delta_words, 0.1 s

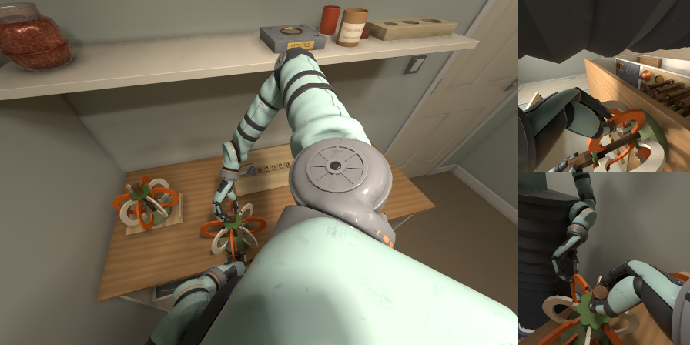R -90 562 307, 31 87 -39, -79 1 -62, 20, tips 13 21 105, 18 54 106, 3 54 105. L -75 637 198, -15 68 72, -98 -2 -18, 1, tips 14 -30 105, 18 -44 105, 3 -43 105. Base. Head -57 49. Camera 753, 0 76 65, 100 0 0

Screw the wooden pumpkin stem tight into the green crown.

R down 1 away 1 cw 12 close 17t501515496i500492497m500496499 L right 0 tipaway 0 close 1t503485495i500504499m501508495 B500500500
